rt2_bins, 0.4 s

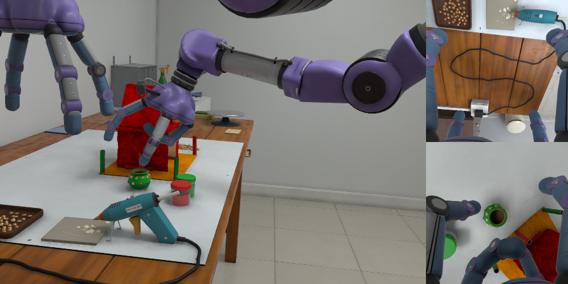R 788 -379 93, 37 19 -91, 45 -89 -1, 80, tips 0 -50 179, 98 0 179, 0 50 178, 26 0 113. L 737 7 244, 0 0 -100, -40 -92 0, 195, tips 0 110 179, 110 0 179, 0 -110 179, -110 0 179. Camera 267 475 344, 37 -90 -21, -92 -39 5

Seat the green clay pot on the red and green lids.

0 136 129 124 128 129 93 151 128 128 128 128 128 128 128 128 128 128 128 128 128 128 128 128 128 128 0 128 128 128 128 128 128 128 128 128 128 128 128
